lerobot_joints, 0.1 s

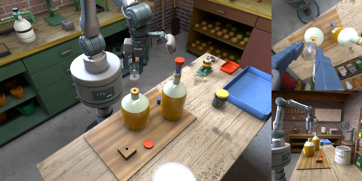R joints -18 6 103 0 71 43, 460 140 1264, 0 0 -100, 42 91 0, 41. Torso joints 269. Camera 1120 -108 1813, -68 24 -69, 34 94 -2
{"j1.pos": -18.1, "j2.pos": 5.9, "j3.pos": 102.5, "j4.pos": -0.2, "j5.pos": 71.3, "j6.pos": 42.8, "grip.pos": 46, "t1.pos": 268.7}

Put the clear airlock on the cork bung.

{"j1.pos": -18.2, "j2.pos": 6.0, "j3.pos": 103.3, "j4.pos": -0.1, "j5.pos": 70.6, "j6.pos": 42.8, "grip.pos": 35, "t1.pos": 268.6}
